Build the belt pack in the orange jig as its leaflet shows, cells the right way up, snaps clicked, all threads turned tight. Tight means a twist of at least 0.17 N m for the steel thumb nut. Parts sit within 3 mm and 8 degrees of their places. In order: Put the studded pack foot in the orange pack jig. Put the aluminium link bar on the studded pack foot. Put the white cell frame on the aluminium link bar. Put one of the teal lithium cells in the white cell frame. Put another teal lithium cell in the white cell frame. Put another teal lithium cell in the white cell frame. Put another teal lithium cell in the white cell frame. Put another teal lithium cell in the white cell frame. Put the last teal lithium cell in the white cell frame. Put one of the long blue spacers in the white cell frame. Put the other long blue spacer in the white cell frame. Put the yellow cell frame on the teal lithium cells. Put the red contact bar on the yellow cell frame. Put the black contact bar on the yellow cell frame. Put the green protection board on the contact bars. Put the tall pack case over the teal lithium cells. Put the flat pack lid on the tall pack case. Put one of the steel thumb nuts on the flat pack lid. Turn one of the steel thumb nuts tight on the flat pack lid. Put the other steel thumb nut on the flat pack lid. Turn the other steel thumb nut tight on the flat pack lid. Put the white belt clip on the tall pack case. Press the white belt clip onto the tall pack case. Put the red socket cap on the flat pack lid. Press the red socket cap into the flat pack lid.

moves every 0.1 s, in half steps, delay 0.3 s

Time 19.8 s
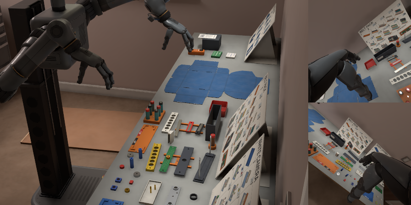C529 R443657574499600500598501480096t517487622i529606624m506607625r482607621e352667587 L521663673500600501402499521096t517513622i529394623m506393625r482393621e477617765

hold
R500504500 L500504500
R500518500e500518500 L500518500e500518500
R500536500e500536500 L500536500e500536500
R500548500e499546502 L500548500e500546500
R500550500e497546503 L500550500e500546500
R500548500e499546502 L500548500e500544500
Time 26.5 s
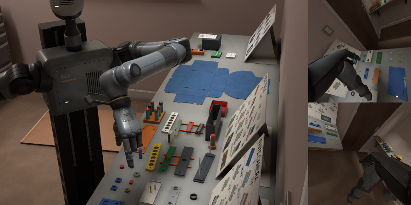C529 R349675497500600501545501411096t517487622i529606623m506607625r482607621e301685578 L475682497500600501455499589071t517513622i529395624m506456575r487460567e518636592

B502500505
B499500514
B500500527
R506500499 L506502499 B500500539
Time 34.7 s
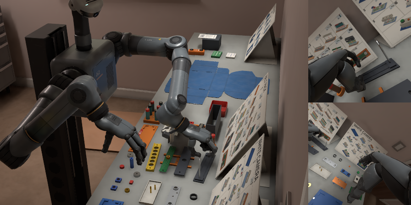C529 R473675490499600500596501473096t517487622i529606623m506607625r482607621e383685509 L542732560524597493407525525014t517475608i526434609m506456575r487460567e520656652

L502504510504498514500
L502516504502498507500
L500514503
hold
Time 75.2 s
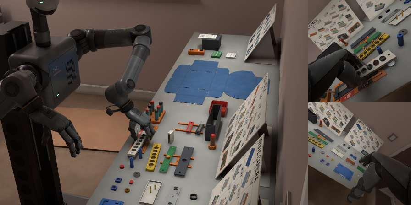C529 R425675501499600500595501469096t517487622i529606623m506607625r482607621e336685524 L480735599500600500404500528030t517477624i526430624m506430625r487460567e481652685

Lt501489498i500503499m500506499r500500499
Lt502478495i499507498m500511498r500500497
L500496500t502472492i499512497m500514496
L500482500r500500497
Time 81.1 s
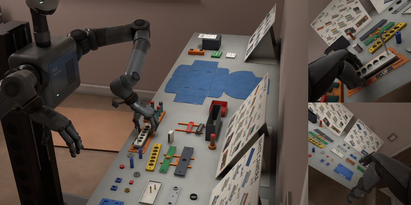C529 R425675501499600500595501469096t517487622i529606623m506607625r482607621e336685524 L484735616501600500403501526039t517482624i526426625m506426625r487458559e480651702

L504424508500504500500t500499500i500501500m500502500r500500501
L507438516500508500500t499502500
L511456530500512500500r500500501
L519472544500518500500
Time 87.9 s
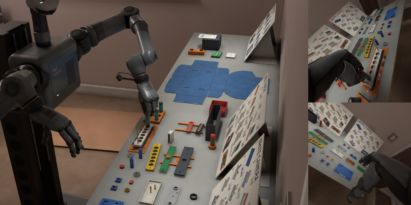C529 R425675501499600500595501469096t517487622i529606623m506607625r482607621e336685524 L486719623499600500444500583009t516467623i525440625m506443624r487458557e467642728

L499510504492500501500
L498514506493500502500
L499514504496500502500i499510497m500505498r500499500
L500516500
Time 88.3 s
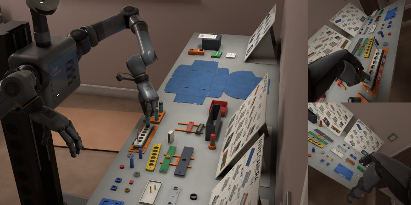C529 R425675501499600500595501469096t517487622i529606623m506607625r482607621e336685524 L486719624500600498444501583009t516467623i525440625m506443624r487458557e467642728

L500518500
hold
L500504500
hold
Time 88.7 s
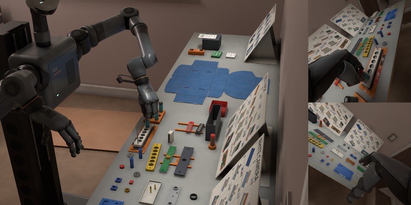C529 R425675501499600500595501469096t517487622i529606623m506607625r482607621e336685524 L486723624498600495444503582009t516467623i525440625m506443624r486457557e466644730

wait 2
L500500500t501493498i500505498m500503499
Lt501500500i500501500m500501500
Lt500501500i500499500m500499500
Lt500501500i500498500m500498500
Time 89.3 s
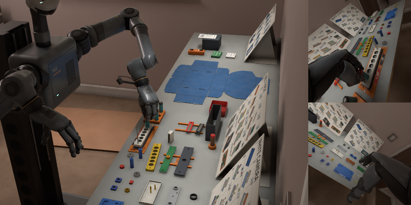C529 R425675501499600500595501469096t517487622i529606623m506607625r482607621e336685524 L486723624499600495444503582009t516467623i525440625m506443624r486457557e467645729

Lt500501500i500498500m500497500
L500496500t500502500i500497500m500497500
L500480500t500506500i501494500m500492500r500501504
L500460500t500502500i500498499m500496500r500502506
L500446500t500505500i500496499m500493500r500502507
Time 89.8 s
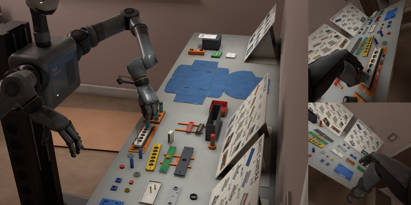C529 R425675501499600500595501469096t517487622i529606623m506607625r482607621e336685524 L486723624499600495444503582014t516470623i525438625m506441625r486457557e467645729

L500446503500498500500t501502500m500496500r500501505
L501460506500494500500r500501504
L501480511500488500500
L503492518500480500500
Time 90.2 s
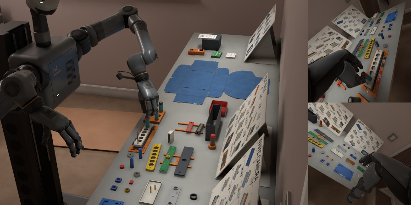C529 R425675501499600500595501469096t517487622i529606623m506607625r482607621e336685524 L486716624499600495444503582023t516473623i525434625m506435625r487459562e465642731

L504498527502472501500
L505500532502466501500
L502500535502464501500
L504500537502462501500
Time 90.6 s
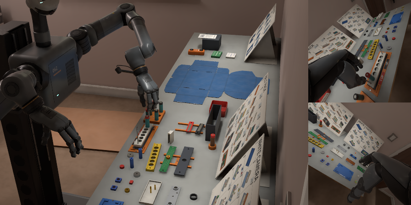C529 R425675501499600500595501469096t517487622i529606623m506607625r482607621e336685524 L486711626499600495438503579027t517475623i525431624m506431625r487460566e462640733

L505500535503462500500e491488508
L505500535503462500500e493488502
L504500537502462501500
L504500537502464501500
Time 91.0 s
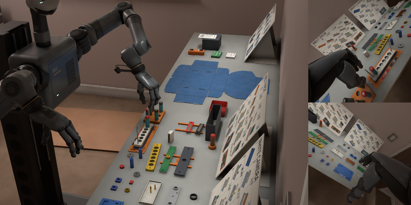C529 R425675501499600500595501469096t517487622i529606623m506607625r482607621e336685524 L487711633499600496421502561027t517475623i525431624m506431625r487460566e459638736

L505500535502464501500
L505502535503462500500
L505502535503462500500
L502500535502462501500
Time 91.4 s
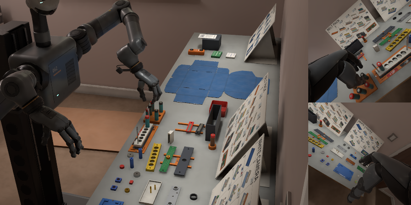C529 R425675501499600500595501469096t517487622i529606623m506607625r482607621e336685524 L488711642500600497406501533027t517475623i525431624m506431625r487460566e457637737

L502500535502464501500
L504500537502464501500
L505500535502462501500
L505500535503462500500
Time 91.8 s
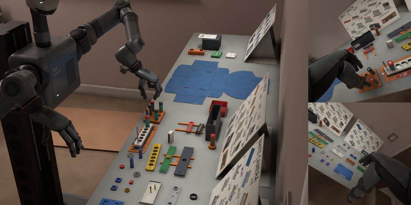C529 R425675501499600500595501469096t517487622i529606623m506607625r482607621e336685524 L489711648501600498400501509027t517475623i525431624m506431625r487460566e457637737

L505502535503464500500
L503502534502466501500
L503502531502468501500
L502508523502476501500
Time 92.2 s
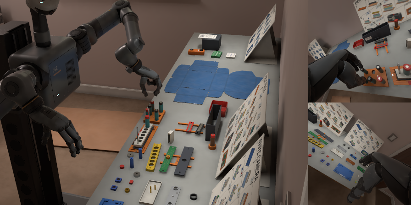C529 R425675501499600500595501469096t517487622i529606623m506607625r482607621e336685524 L490711657501600499403500477027t517475623i525431624m506431625r487460566e457637737

L501518514500484500500
L501528508500490500500e509502492
L501534506
L502522501
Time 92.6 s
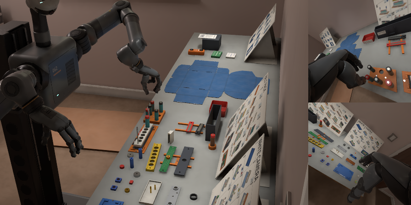C529 R425675501499600500595501469096t517487622i529606623m506607625r482607621e336685524 L491712663500600500410500456027t517475623i525431624m506431625r487460566e458638737

L500508500
hold
hold
hold
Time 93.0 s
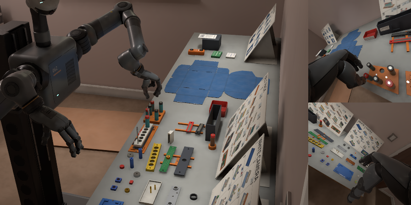C529 R425675501499600500595501469096t517487622i529606623m506607625r482607621e336685524 L491717665500600500412500452027t517475623i525431624m506431625r487460566e459639736

L500512500
L500526500
L500534500503498500500
L501534498
L500530500500500500500
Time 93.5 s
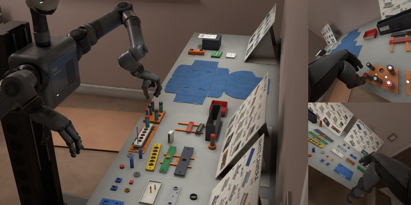C529 R425675501499600500595501469096t517487622i529606623m506607625r482607621e336685524 L491718665500600500412500452027t517475623i525431624m506431625r487460566e460639736

L500522500
L499512502
hold
hold
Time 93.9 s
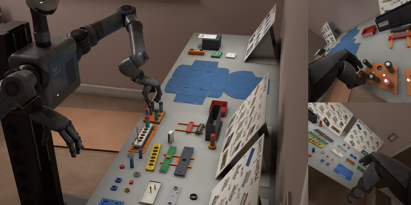C529 R425675501499600500595501469096t517487622i529606623m506607625r482607621e336685524 L491725664500600501413500451027t517475623i525431624m506431625r487460566e463642733

Lt500497500i500502500m500503500
Lt500495500i500504500m500505500
Lt500495500m500505500
L500500500t500496500i500504500m500505500
Lt500496500i500504500m500505500
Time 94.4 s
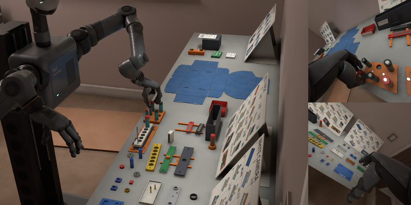C529 R425675501499600500595501469096t517487622i529606623m506607625r482607621e336685524 L491727665500600500413500452026t517475623i525432624m506432625r487460566e463643733

Lt500496500i500504500m500505500
Lt500496500i500504500m500505500
Lt500501500i500499500m500505500
Lt500497499i500501499m500501499
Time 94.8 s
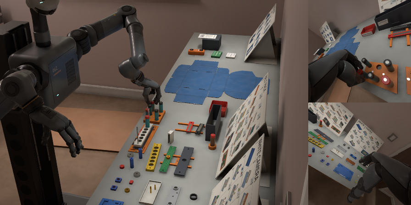C529 R425675501499600500595501469096t517487622i529606623m506607625r482607621e336685524 L491727665500600500413500452015t517469624i525437624m506438625r487460566e463643733

Lt501490497i500504499m500503498r500499499
Lt501487496i500506498m500503497r500500497
Lt501489497m500504498
L500496500m500504498r500500497
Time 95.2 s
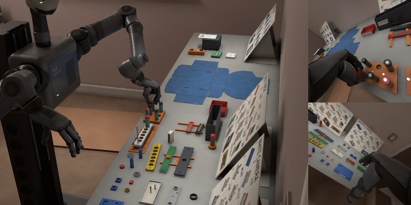C529 R425675501499600500595501469096t517487622i529606623m506607625r482607621e336685524 L491727665500600500413500452013t517469624i525438624m506442625r487460566e463643733

L500482500r500500497
L500464500r500500497
L500444500r500500497
L500428500
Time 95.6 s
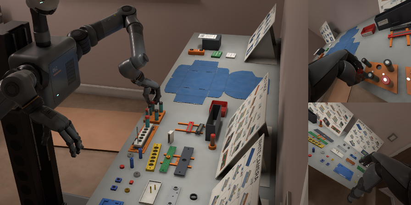C529 R425675501499600500595501469096t517487622i529606623m506607625r482607621e336685524 L491727665500600500412500452010t517466623i525438624m506442624r487460563e463643733

L500414497500502500500t501490497i499507498r500499497
L499408494500504500500t501488496m500505498
L499424489500508500500t501487496i499508498m500506498
L498446480500514500500t501486496r500499499
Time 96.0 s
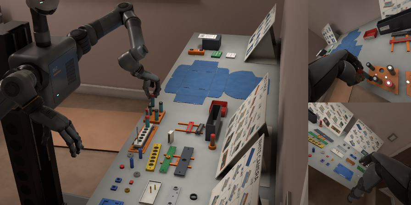C529 R425675501499600500595501469096t517487622i529606623m506607625r482607621e336685524 L491718664500600500413500452010t517466623i525438624m506442624r487460560e459639736

L497468469502520501500i499509498
L495484462502526501500r500499499e509488486
L494492454500532500500
L492498450498536499500
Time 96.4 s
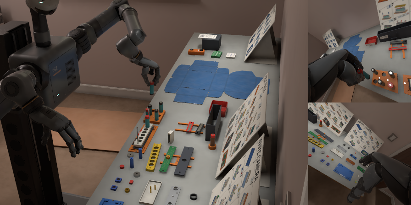C529 R424675501499600500595501469096t517487622i529606623m506607625r482607621e336685524 L491700662501600500410501457009t517466623i525438625m506443624r487459557e455634738

L493500448498538499500
L493500448500538500500
L492500447500536500500
L492500447499536502500t502489496i499508497m500505497r500499500
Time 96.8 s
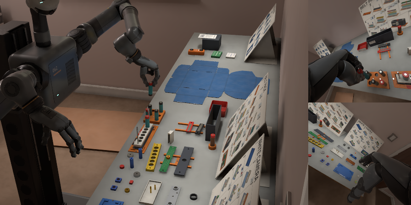C529 R425675501499600500595501469096t517487622i529606623m506607625r482607621e336685524 L490698653500600501402500479009t517466623i525438625m506443624r486458556e458633735

L492500447499538502500t501491497i499506497m500503498
L492500447500538500500t502489496i499507497m500504498
L493500448498538499500t502487496i499508498
L493500448498538499500t502486496i499509498m500505498e512498482
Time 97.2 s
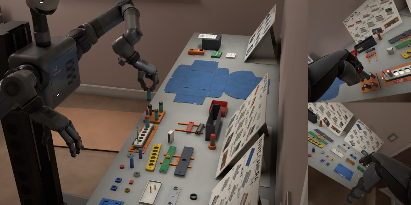C529 R425675501499600500595501469096t517487622i529606623m506607625r482607621e336685524 L488698641500600501400500506009t517466623i525438625m506443624r486457556e462633731

L493498448500536500500
L492498450500534500500i499509497
L493504458499530502500
L494512467499524502500
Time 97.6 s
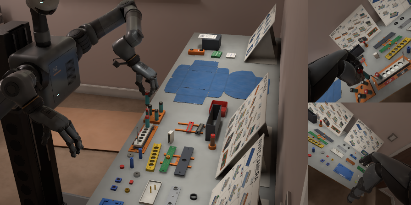C529 R425675501499600500595501469096t517487622i529606623m506607625r482607621e336685524 L486698630500600501406500534009t517466623i525438625m506443624r486457556e465633726

L498526477497518500500
L497544485498512499500
L498566493
L498580499500502500500
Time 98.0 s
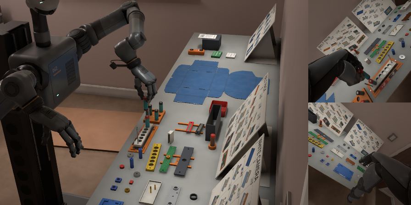C529 R425675501499600500595501469096t517487622i529606623m506607625r482607621e336685524 L485699620500600501416499554009t517466623i525438625m506443624r486457556e468635722

L499570502
L499548502
L500524500
hold
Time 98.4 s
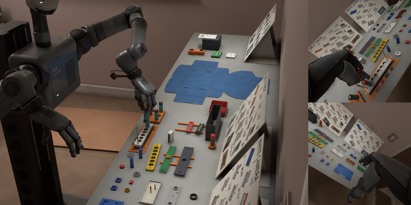C529 R425675501499600500595501469096t517487622i529606623m506607625r482607621e336685524 L485712618500600501419500559009t517466623i525438625m506443624r486457556e472640719

hold
hold
hold
L497504503494500501500
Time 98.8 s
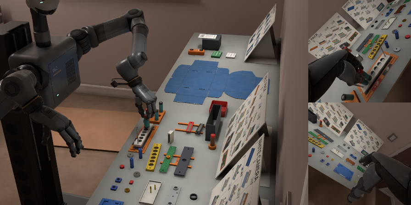C529 R425675501499600500595501469096t517487622i529606623m506607625r482607621e336685524 L485719618500600500419500559009t517466623i525438625m506443624r486457556e473643718

L495510506490500500500
L496514507
L499514504496500499500
L500516500
L498518499
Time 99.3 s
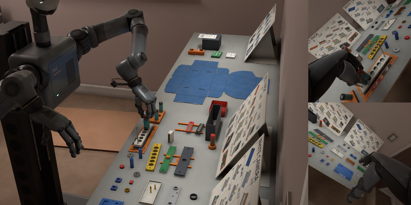C529 R425675501499600500595501469096t517487622i529606623m506607625r482607621e336685524 L484719618500600498419501559009t517466623i525438625m506443624r486457556e472644720

L500512500
Le500494500
hold
hold
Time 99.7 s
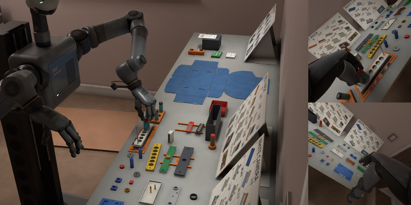C529 R425675501499600500595501469096t517487622i529606623m506607625r482607621e336685524 L484723619500600495419503559009t517466623i525438625m506443624r486457556e472646720

hold
L500498500t500493498i500505498m500502499
Lt500499500i500501500m500501500
Lt500501500i500499500m500499500
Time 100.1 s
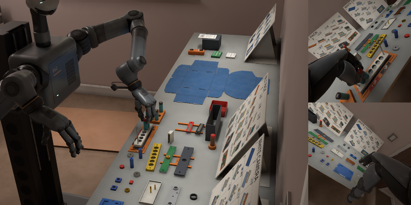C529 R425675501499600500595501469096t517487622i529606623m506607625r482607621e336685524 L484724619501600495419504559009t517466623i525438625m506443624r486457556e472645720

Lt500501500i500498500m500498500
Lt500502500i500498500m500497500
L500496500t500502500i500497500m500497500
L500478500t500505500i500496500m500493500r500502504
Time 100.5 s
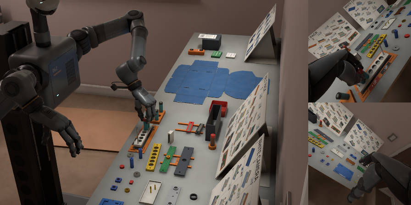C529 R425675501499600500595501469096t517487622i529606623m506607625r482607621e336685524 L484723619501600495419503559012t517468624i525437625m506442624r486457556e472645720

L500460500i500497500r500503506
L500456503i500499500r500503507
L501462508500498500500r500501506
L508472525500496500500r500500504
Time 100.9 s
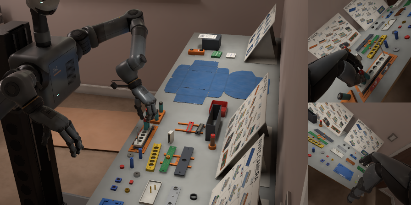C529 R425675501499600500595501469096t517487622i529606623m506607625r482607621e336685524 L484720619501600495419504559020t517471624i525433625m506436624r487458558e472644720

L516480544502496501500
L525480570502492501500r500500501
L532478591502490501500r500500501
L534474600503490500500
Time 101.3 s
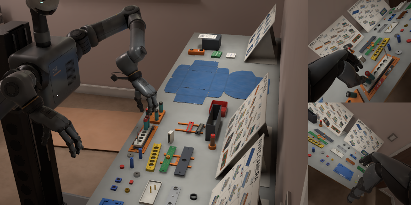C529 R424675501499600500595501469096t517487622i529606623m506607625r482607621e336685524 L485713621501600495418504558024t517473624i525433625m506433624r487460565e469641724

L533474602503488500500
L534472603503488500500
L536472602503488503500
L537472603503488503500
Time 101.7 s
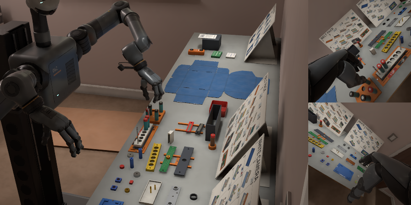C529 R425675501499600500595501469096t517487622i529606623m506607625r482607621e336685524 L492708642501600496414503552024t517473624i525433625m506433624r487460567e456638739

L537474603503488500500
L534474600503490500500
L532474596503490500500
L526482578502492501500
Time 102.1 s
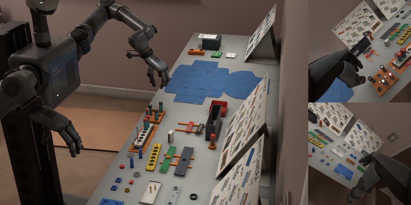C529 R425675501499600500595501469096t517487622i529606623m506607625r482607621e336685524 L500702664500600498410501544024t517473624i525433625m506433624r487460567e437637751

L520490558502492501500
L513504534
L506514518
L501512506
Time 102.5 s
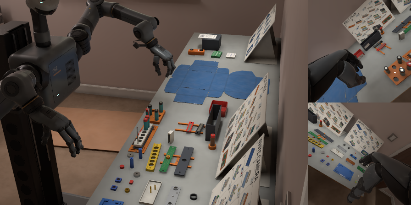C529 R424675501499600500595501469096t517487622i529606623m506607625r482607621e336685524 L506697682500600499407501537024t517473624i525433625m506433624r487460567e423636755

L500504500
hold
hold
hold
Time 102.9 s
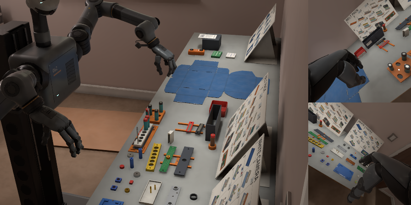C529 R425675501499600500595501469096t517487622i529606623m506607625r482607621e336685524 L507699686500600500407500536024t517473624i525433625m506433624r487460567e421636755

Rr500499500 L500500500
Rr502480501
Rr504448488
Rr505438458
Rr503458448
Rr501485460
hold
